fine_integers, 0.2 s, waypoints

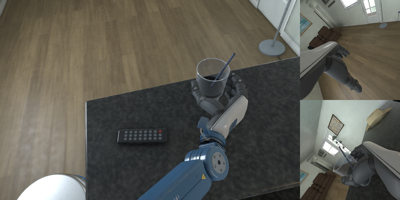R 490 -809 119, 82 57 -9, 57 -82 0, 87, tips 24 13 177, 30 122 178, 5 121 178, -18 119 173, -39 118 155. L 759 -7 232, 0 0 -100, -100 0 0, 136, tips 21 16 175, 30 -149 177, 6 -149 178, -18 -150 173, -40 -147 146. Camera -19 -854 678, 54 29 -79, 35 -93 -11
48997,-80886,11866,-19653,-6146,-17947,8731,2374,1253,17678,3001,12165,17804,549,12064,17802,-1770,11933,17272,-3922,11811,15464,75880,-699,23178,22213,-22212,-46,13630,2149,1551,17528,2989,-14856,17694,569,-14911,17789,-1773,-14985,17264,-3979,-14713,14579

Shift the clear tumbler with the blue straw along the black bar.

48957,-80954,11803,-19661,-6126,-17937,8780,2266,1318,17681,2996,12248,17805,550,12138,17807,-1770,12049,17271,-3922,11961,15464,75874,-700,23198,22216,-22212,-23,13630,2149,1551,17528,2989,-14856,17694,569,-14911,17789,-1773,-14985,17264,-3979,-14713,14579
